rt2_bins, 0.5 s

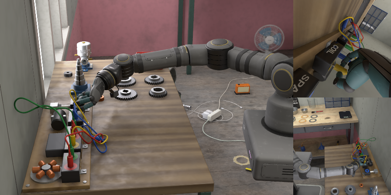R 703 30 69, 91 26 -34, -27 96 0, 3, tips 15 27 90, 17 47 92, 5 38 52. Camera 371 1163 645, 9 -90 -43, -100 -9 0

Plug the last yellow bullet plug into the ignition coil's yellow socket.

0 128 127 125 130 128 128 255 129 135 124 130 122 123 128 128 129
